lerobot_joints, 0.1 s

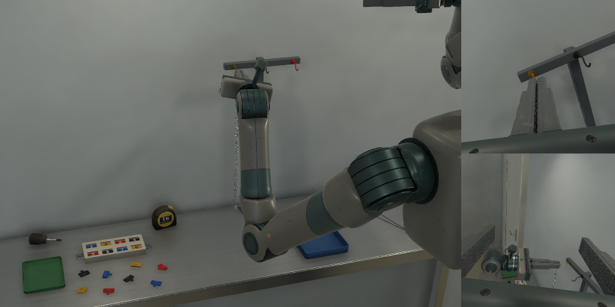R joints 88 18 -21 131 -112 85 45, 474 16 767, 51 86 -7, 86 -52 -4, 128. L joints 41 11 5 126 -149 81 -14, 721 227 511, 94 -34 -8, -35 -92 -20, 1. Torso joints 855. Camera -842 1038 1160, 80 -40 -45, -44 -90 2
{"right_j1.pos": 88.0, "right_j2.pos": 18.1, "right_j3.pos": -21.3, "right_j4.pos": 131.1, "right_j5.pos": -111.7, "right_j6.pos": 85.1, "right_j7.pos": 45.0, "right_grip.pos": 100, "left_j1.pos": 40.6, "left_j2.pos": 10.7, "left_j3.pos": 5.0, "left_j4.pos": 126.5, "left_j5.pos": -148.7, "left_j6.pos": 81.4, "left_j7.pos": -14.0, "left_grip.pos": 1, "t1.pos": 854.8}

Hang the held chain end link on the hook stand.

{"right_j1.pos": 88.1, "right_j2.pos": 18.1, "right_j3.pos": -21.3, "right_j4.pos": 131.0, "right_j5.pos": -111.7, "right_j6.pos": 85.2, "right_j7.pos": 45.0, "right_grip.pos": 100, "left_j1.pos": 38.9, "left_j2.pos": 9.2, "left_j3.pos": 5.9, "left_j4.pos": 126.6, "left_j5.pos": -149.5, "left_j6.pos": 77.9, "left_j7.pos": -15.8, "left_grip.pos": 0, "t1.pos": 854.0}
